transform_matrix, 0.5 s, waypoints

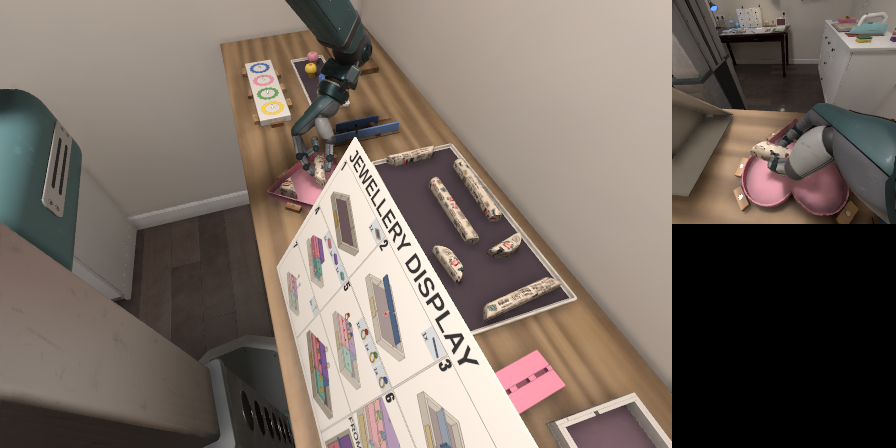R 246 -399 934, -66 5 -75, 30 94 -19, 8, tips 15 30 124, 15 62 125, 7 45 62. Base. Camera -225 -252 1396, 56 -21 -80, -39 -92 -2
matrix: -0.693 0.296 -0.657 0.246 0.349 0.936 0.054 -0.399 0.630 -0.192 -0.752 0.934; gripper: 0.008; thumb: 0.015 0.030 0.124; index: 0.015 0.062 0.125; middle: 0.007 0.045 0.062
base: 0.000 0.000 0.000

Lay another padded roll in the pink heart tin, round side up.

matrix: -0.785 0.093 -0.613 0.266 0.068 0.996 0.065 -0.375 0.616 0.009 -0.788 0.920; gripper: 0.000; thumb: 0.016 0.038 0.122; index: 0.016 0.055 0.123; middle: 0.006 0.045 0.062
